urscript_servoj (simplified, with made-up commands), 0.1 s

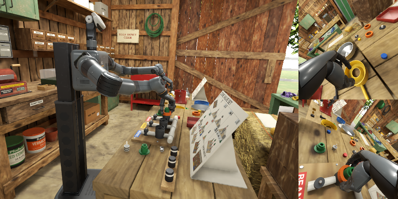R joints 49 64 -64 121 47 -52 40, 554 -100 82, 0 0 -100, 83 56 0, 52, tips 17 11 124, 26 79 124, 6 80 124, -13 40 65. L joints 23 69 -21 107 60 -63 22, 610 357 129, -1 1 -100, -98 18 1, 16, tips 17 -24 123, 26 -69 124, 6 -44 75, -13 -40 66. Torso joints 665. Base. Camera 412 -1170 431, 2 97 -25, 100 -1 4
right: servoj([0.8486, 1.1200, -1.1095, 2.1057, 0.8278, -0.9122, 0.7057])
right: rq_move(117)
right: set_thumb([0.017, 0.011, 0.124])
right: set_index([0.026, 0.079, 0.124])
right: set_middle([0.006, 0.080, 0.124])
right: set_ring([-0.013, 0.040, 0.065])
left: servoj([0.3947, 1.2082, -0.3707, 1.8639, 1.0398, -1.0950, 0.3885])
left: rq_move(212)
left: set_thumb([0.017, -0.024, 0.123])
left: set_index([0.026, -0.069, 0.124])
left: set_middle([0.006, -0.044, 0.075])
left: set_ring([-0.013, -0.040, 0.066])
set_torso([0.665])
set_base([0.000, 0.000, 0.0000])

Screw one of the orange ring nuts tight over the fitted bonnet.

right: servoj([0.8146, 1.0779, -1.0972, 2.1203, 0.6823, -1.0308, 0.9286])
right: rq_move(159)
right: set_thumb([0.019, 0.036, 0.120])
right: set_index([0.025, 0.066, 0.122])
right: set_middle([0.006, 0.067, 0.121])
right: set_ring([-0.013, 0.040, 0.062])
left: servoj([0.3962, 1.2075, -0.3717, 1.8629, 1.0396, -1.0957, 0.3884])
left: set_thumb([0.017, -0.024, 0.124])
left: set_middle([0.006, -0.043, 0.074])
set_base([0.000, 0.000, -0.0004])
